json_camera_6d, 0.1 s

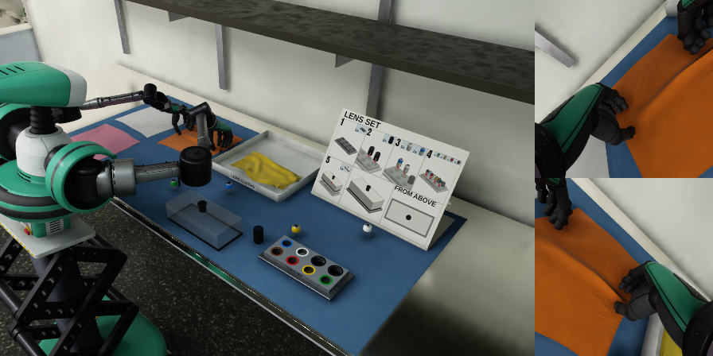R -198 -127 1798, -3 82 58, 52 -48 71, 24, tips 15 27 124, 21 66 126, 4 66 126, -12 67 122, -28 69 109. L -342 -200 1905, 7 81 58, -78 41 -47, 35, tips 15 -21 124, 21 -72 125, 4 -72 125, -13 -72 122, -28 -74 109. Base. Camera 906, 0 -83 -55
{"right": {"position": [-0.198, -0.127, 1.798], "rotation": [-0.853, -0.323, 0.411, 0.521, -0.478, 0.707], "gripper": 0.024, "thumb": [0.015, 0.027, 0.124], "index": [0.021, 0.066, 0.126], "middle": [0.004, 0.066, 0.126], "ring": [-0.012, 0.067, 0.122], "little": [-0.028, 0.069, 0.109]}, "left": {"position": [-0.342, -0.200, 1.905], "rotation": [0.622, 0.420, -0.661, -0.779, 0.413, -0.471], "gripper": 0.035, "thumb": [0.015, -0.021, 0.124], "index": [0.021, -0.072, 0.125], "middle": [0.004, -0.072, 0.125], "ring": [-0.013, -0.072, 0.122], "little": [-0.028, -0.074, 0.109]}, "base": [0.000, 0.000, 0.000]}

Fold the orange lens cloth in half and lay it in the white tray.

{"right": {"position": [-0.198, -0.127, 1.798], "rotation": [-0.853, -0.323, 0.411, 0.522, -0.478, 0.707], "gripper": 0.024, "thumb": [0.015, 0.027, 0.124], "index": [0.021, 0.066, 0.126], "middle": [0.004, 0.066, 0.125], "ring": [-0.012, 0.067, 0.122], "little": [-0.027, 0.069, 0.109]}, "left": {"position": [-0.341, -0.198, 1.908], "rotation": [0.622, 0.421, -0.660, -0.779, 0.412, -0.472], "gripper": 0.030, "thumb": [0.015, -0.025, 0.124], "index": [0.021, -0.069, 0.125], "middle": [0.004, -0.069, 0.125], "ring": [-0.013, -0.069, 0.122], "little": [-0.028, -0.071, 0.109]}, "base": [0.000, 0.000, 0.000]}
